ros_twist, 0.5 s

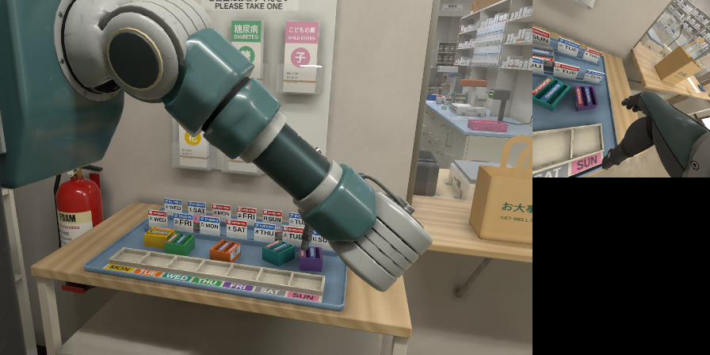R 511 -288 132, -1 0 -100, 87 -49 -1, 96, tips 15 -12 123, 21 106 124, 4 106 125, -13 107 122, -28 104 102. Base. Camera -346 -430 527, 91 30 -28, 32 -95 3

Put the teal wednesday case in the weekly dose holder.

twist: {linear: {x: -0.002, y: 0.000, z: 0.000}, angular: {x: 0.00, y: 0.01, z: 0.00}}
gripper: {position: 0.096}
thumb: {thumb_x: 0.000, thumb_y: 0.000, thumb_z: 0.000}
index: {index_x: 0.000, index_y: 0.000, index_z: 0.000}
middle: {middle_x: 0.000, middle_y: 0.000, middle_z: 0.000}
ring: {ring_x: 0.000, ring_y: 0.000, ring_z: 0.000}
little: {little_x: 0.000, little_y: 0.000, little_z: 0.000}
cmd_vel: {linear: {x: 0.121, y: 0.158}, angular: {z: 0.267}}
